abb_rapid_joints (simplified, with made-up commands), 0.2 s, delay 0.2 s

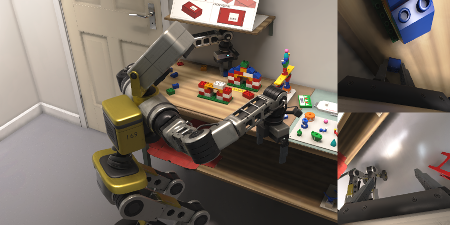R joints 25 118 -10 108 120 -98 12, 291 -447 159, 0 0 -100, 0 -100 0, 110. L joints 97 30 -95 45 -85 93 -87, 599 302 25, 0 0 -100, -98 19 0, 31. Torso joints 215. Base. Camera -455 -1324 1074, 34 76 -55, 89 -45 -8
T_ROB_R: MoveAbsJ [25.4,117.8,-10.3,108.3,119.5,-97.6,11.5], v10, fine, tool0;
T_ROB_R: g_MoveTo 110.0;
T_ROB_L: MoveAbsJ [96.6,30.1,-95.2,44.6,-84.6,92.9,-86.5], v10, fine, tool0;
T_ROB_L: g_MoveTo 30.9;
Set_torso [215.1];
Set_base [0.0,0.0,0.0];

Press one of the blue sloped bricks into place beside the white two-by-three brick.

T_ROB_L: MoveAbsJ [96.8,30.1,-95.1,44.7,-84.5,93.2,-86.5], v20, fine, tool0;
T_ROB_L: g_MoveTo 20.8;
